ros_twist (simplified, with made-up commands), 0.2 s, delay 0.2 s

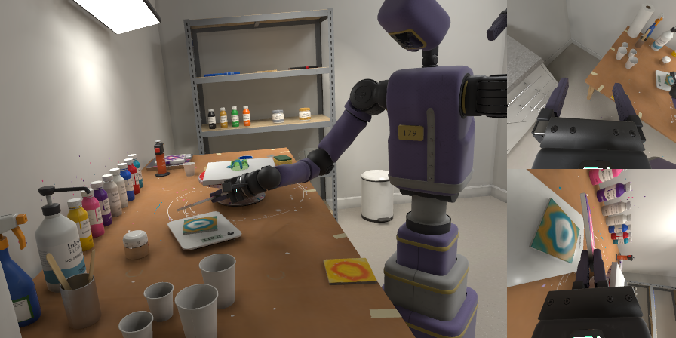R 423 -457 107, 38 -86 -34, -3 -38 92, 6. L 367 234 481, 85 -21 -48, -25 -97 -2, 68. Camera 1080 332 448, -70 -67 -25, -67 74 -8

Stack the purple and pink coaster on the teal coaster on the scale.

right_twist: {linear: {x: 0.008, y: -0.004, z: -0.059}, angular: {x: 0.01, y: 0.00, z: -0.02}}
right_gripper: {position: 0.000}
left_twist: {linear: {x: 0.000, y: 0.000, z: 0.000}, angular: {x: 0.00, y: 0.00, z: 0.00}}
left_gripper: {position: 0.068}
